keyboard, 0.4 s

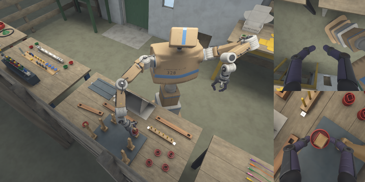R -66 1241 538, 42 91 -3, -6 -1 -100, 50, tips 0 -32 146, 0 34 146. L 608 996 770, 4 100 -2, -91 5 40, 20, tips 0 19 146, 0 -18 147. Base. Camera 2200, -3 79 61, 100 4 0

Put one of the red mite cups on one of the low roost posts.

R> z18 thumb 0 -22 3 index 0 27 4
